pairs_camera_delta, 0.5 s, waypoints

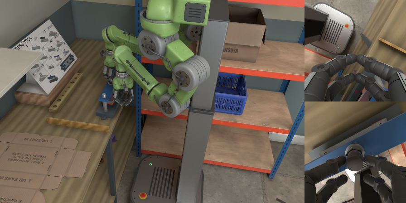R -207 -126 1496, -3 79 61, 59 -48 65, 28, tips 18 -22 146, 18 22 147, -18 22 147, -18 -22 146. L -138 0 1330, -3 79 62, -97 12 -21, 0, tips 18 8 145, 18 -5 146, -18 -6 145, -18 7 146. Base. Camera 985, 3 -79 -62

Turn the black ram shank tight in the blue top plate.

R: position x=-9 y=+4 z=-5 rotation rx=-1.0 ry=+26.0 rz=+20.4 grip=-22 thumb thumb_x=+0 thumb_y=+17 thumb_z=-5 index index_x=+0 index_y=-22 index_z=-7 middle middle_x=+0 middle_y=-22 middle_z=-7 ring ring_x=+0 ring_y=+21 ring_z=-7 | L: position x=+0 y=+0 z=+0 rotation rx=-0.3 ry=+0.1 rz=-0.2 thumb thumb_x=+0 thumb_y=-2 thumb_z=-1 index index_x=+0 index_y=+4 index_z=-2 middle middle_x=+0 middle_y=+4 middle_z=-1 ring ring_x=+0 ring_y=-4 ring_z=-1 | base forward=+0 left=+0 turn_left=+0.0
